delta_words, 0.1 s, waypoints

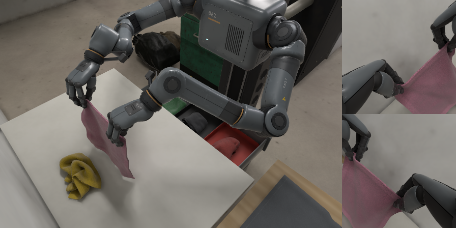R -285 571 567, -14 94 -30, -54 -32 -78, 0, tips 16 38 124, 24 51 125, 6 50 125, -13 47 121. L -154 562 426, -32 94 -12, 80 33 49, 0, tips 14 -40 124, 24 -51 125, 6 -51 126, -13 -48 121. Base. Camera 953, 0 74 67, 100 0 0

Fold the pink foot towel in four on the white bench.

R left 1 down 11 away 1 tipaway 0t505535483i498479489m500489494r500500500 L down 11 tipaway 0t507466483i498520490m500513493r499500500 B500500500
